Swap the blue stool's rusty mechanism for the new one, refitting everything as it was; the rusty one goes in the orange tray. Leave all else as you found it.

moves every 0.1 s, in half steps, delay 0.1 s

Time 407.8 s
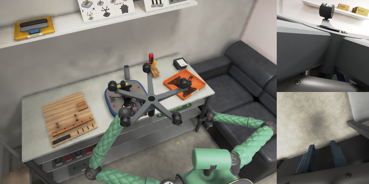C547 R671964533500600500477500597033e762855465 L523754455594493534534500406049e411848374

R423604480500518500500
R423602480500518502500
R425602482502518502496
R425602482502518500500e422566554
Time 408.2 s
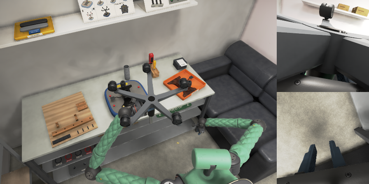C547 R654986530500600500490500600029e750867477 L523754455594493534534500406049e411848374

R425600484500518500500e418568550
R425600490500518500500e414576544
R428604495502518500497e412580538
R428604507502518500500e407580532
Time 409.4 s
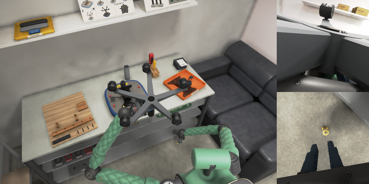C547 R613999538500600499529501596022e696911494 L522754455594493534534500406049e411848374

hold
hold
hold
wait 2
R502498500
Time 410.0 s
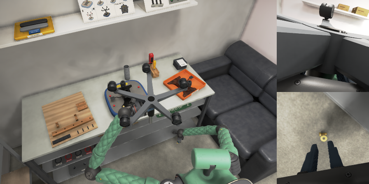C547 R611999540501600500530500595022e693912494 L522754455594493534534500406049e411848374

R504498502
hold
hold
hold
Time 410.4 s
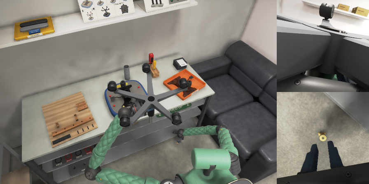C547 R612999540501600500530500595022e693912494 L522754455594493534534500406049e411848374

R500506500
R502516500
R502524500
R502526502
R500524502
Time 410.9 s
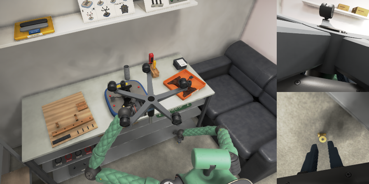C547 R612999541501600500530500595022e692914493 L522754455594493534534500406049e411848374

R500518498
hold
R500500500
hold
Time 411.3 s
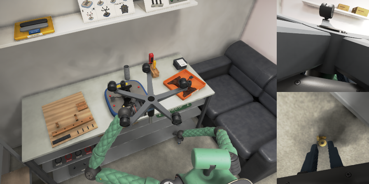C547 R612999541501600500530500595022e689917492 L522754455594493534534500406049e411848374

hold
hold
R500500498
R500504498
R500506500
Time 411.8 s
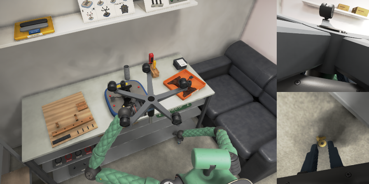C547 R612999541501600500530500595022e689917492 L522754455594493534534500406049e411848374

R500504500
R500502500
R500502500
R500502500
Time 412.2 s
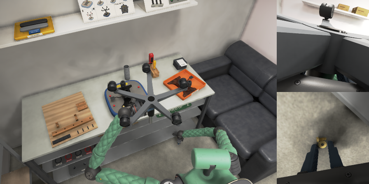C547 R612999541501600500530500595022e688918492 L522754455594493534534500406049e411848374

R500502498
R500502498
R500504500
R500496500
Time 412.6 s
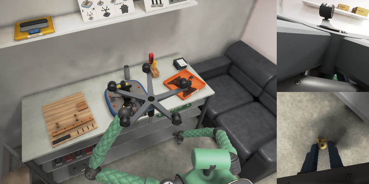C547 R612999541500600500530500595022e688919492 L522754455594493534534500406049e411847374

hold
hold
hold
hold
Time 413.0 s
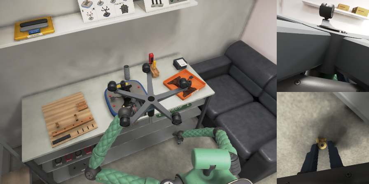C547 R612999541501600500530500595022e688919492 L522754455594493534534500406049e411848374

hold
R500498498500500502492
hold
hold
hold
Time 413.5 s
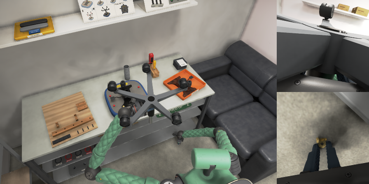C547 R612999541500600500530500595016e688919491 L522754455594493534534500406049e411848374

hold
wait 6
R498498500
hold
hold
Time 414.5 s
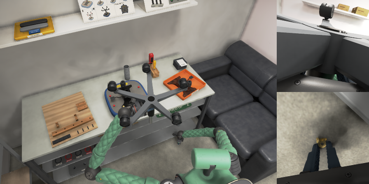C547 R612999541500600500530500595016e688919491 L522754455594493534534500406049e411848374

hold
R504496498
R508496498
R510496498
R510496496
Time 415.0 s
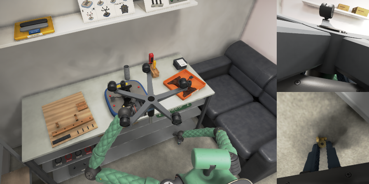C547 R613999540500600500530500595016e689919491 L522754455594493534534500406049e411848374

R510490496
R510482498
R508468500
R506458498
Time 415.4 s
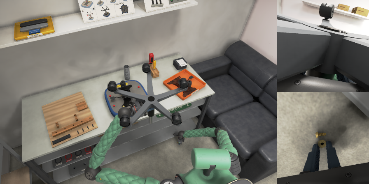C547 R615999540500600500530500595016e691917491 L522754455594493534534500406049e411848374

R504458498
R504466498
R502482498
R502492500
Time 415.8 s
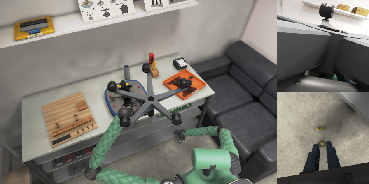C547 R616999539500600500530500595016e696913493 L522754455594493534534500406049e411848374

hold
hold
R500512500
R500528500
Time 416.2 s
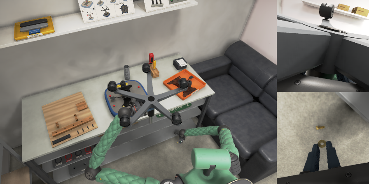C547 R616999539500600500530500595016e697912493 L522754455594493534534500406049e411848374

R500538498
R500536500
R500526500
R500514500502500500506
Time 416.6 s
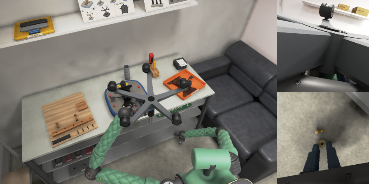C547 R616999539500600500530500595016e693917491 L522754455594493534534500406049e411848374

hold
R500500498500500500500
hold
hold
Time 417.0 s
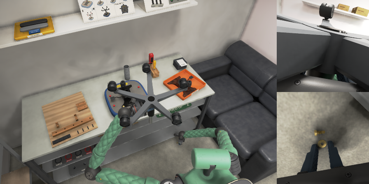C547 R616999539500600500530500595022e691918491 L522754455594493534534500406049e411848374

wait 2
R496496502
R494496502
R492498502
R494500502
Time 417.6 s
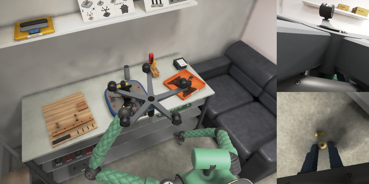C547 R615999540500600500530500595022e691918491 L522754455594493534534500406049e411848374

hold
R498498500
R498498500500500500492
hold
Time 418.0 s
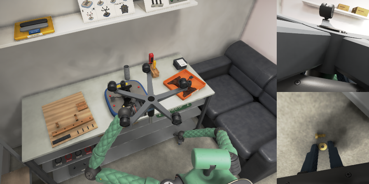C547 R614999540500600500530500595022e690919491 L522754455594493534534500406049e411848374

hold
hold
hold
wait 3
R502482498
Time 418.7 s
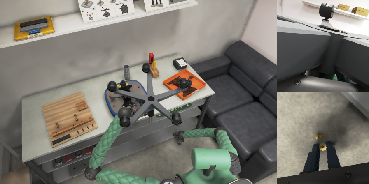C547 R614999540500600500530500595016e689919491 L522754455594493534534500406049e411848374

R502464498
R502448494500494500500
R499438484500486500500
R502424466500474500500e539454514
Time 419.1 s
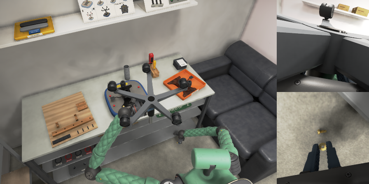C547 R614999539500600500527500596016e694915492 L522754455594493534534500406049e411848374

R504408450500460502500
R505392442500452500500
R505386438498448500500
R501380446498446500500
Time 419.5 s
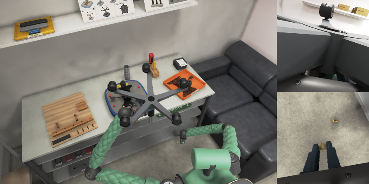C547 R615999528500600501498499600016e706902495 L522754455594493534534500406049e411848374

R498374456498444500500e539430512
R492370466498444500500e531428515
R489370477498446500500e525432513
R485368487500446500500e517434513
